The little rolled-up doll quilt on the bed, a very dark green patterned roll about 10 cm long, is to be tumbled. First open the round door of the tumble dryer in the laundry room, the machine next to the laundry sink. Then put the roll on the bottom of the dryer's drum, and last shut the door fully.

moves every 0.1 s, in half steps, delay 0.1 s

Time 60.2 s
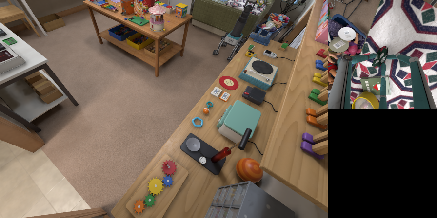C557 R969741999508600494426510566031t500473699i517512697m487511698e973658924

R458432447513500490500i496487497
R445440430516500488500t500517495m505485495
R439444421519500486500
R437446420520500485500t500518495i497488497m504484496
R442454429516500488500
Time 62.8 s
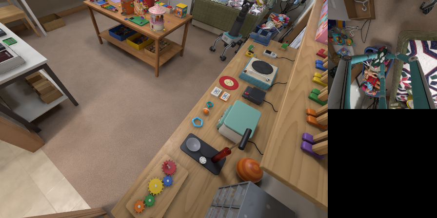C557 R983724936525597501467508594031t500472699i518509698m485509698e971654844

B496513417
B496513418
B495513420
B495512423
B496511428
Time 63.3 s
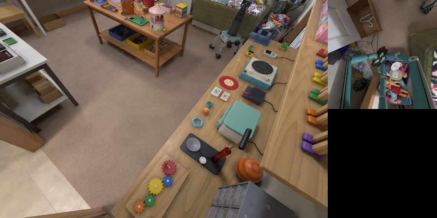C557 R986724898524597494496508600031t500472699i518509698m485509698e947654814

B497510434
B497509441
B497508448
B497507456
B497506464
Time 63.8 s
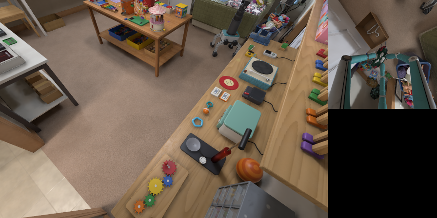C557 R981724871522597489517507598031t500472699i518509698m485509698e926654797

B498504473
B499502483
B500501492
B499500494
B498500489
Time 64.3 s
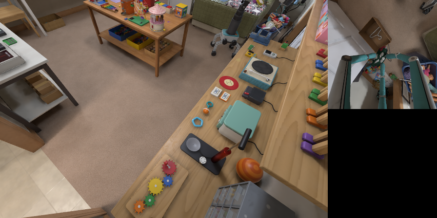C557 R979724863521597487523508597031t500472699i518509698m485509698e919654792

B497500479
B495501468
B493501459
B492500451
B491500443
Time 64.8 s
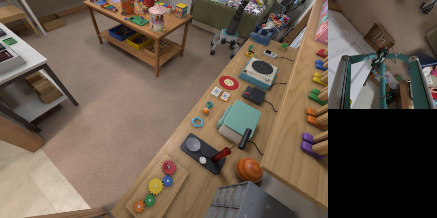C557 R970724846519597485535508593031t500472699i518509698m485509698e902653783

B490500435
B489501430
B488501425
B487501421
B487501418
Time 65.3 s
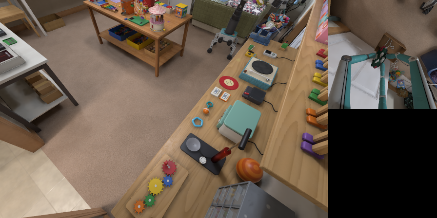C557 R946724814515597480558508581031t500472699i518509698m485509698e864654771

B487501417
B487501417
R501496503498500499500 B487501418
B488501420
B488501423
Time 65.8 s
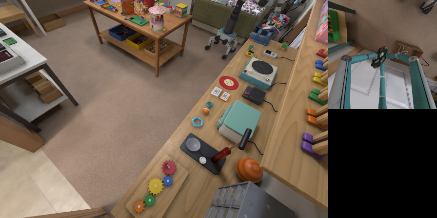C557 R908724786509597476580508560031t500472699i518509698m485509698e817653770

R501498503 B489501427
B489501433
B490500440
B491500447
B493500455
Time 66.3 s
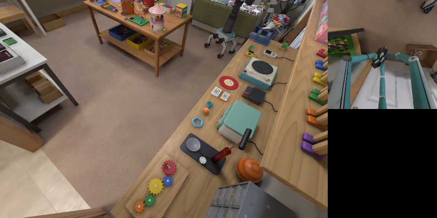C557 R874724773503597475592508539031t500472699i518509698m485509698e782654779

B495501464
R501498503 B496501473
B497500482
B499500492
B501499495
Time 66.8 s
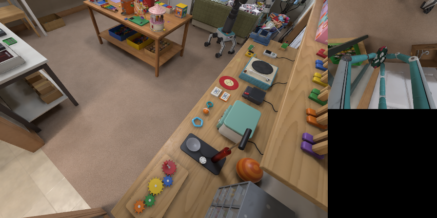C557 R861723771500597475595508531031t500472699i518509698m485509698e769654785

B502499489
B504498479
B506497469
B507496460
B508496451
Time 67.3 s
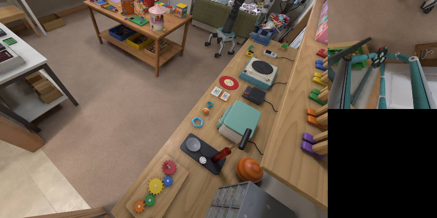C557 R848724765498597475597508522031t500472699i518509698m485509698e757654787

B509495443
B510495437
B511494431
B513493426
B513493422
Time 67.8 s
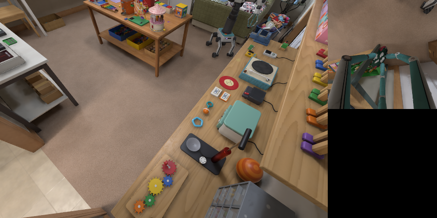C557 R811724755492597476600508498031t500472699i518509698m485509698e728654798

B513493419
B514493417
B514492417
B514492417
B513492419
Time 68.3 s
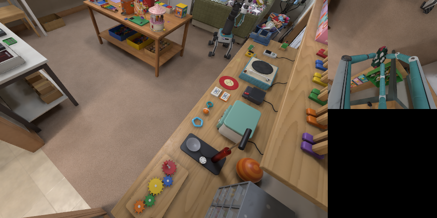C557 R762724756485597479595508469031t500472699i518509698m485509698e696654822

B513493421
B512493425
B512494430
B511494436
B509495443
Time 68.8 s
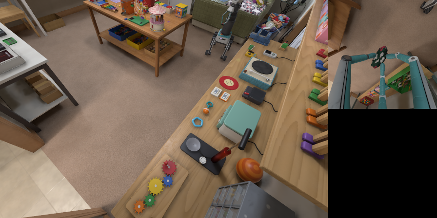C557 R720724769480597484583508444031t500472699i518509698m485509698e675654850

B508496450
B507497458
B506497467
B504498477
B502499486
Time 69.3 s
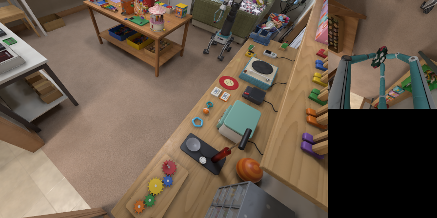C557 R700724781478597487574508433031t500472699i518509698m485509698e667654867

hold
hold
hold
hold
hold
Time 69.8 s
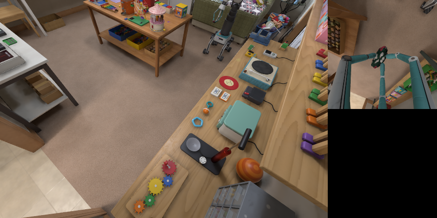C557 R699724781478597487573508432031t500472699i518509698m485509698e667654868

hold
R503498497500498500500
R508500492501494503500
R514502484503488503500e512516483
R519506476505482504500e518526473
R523508467508476508500e527534464
R529510458509470510500e535538454
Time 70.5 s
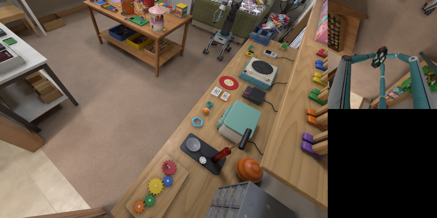C557 R701725779477597487578510438031t500472699i518509698m485509698e669657864

R537510451510464513500e546544446
R543510442511458516500e556552442
R547508438511452520500e567558437
R550506435511446525500e576564437
R551504437511442529500e579570443
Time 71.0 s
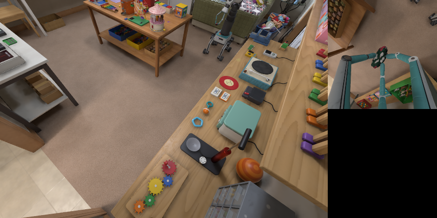C557 R708727767471595488590523464031t500472699i518509698m485509698e681667851

R548500440510440533500e584576454
R541496446508438536500e582582468
R533492455504436541500e574582486
R520490469502438545500e565586507
R508490482499446543500e560596526
